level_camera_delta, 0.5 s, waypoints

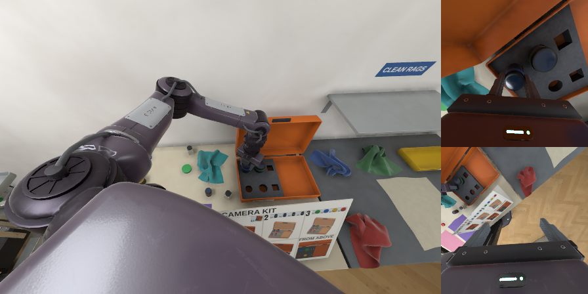R 462 192 24, 0 100 0, 85 0 -52, 110. L 129 653 354, 0 100 0, 80 0 -60, 40. Base. Head 32 54. Camera 729, 0 81 58, 100 0 0

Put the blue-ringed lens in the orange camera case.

R500500500500500500500 L500512500500500500490 B500500500 E499500
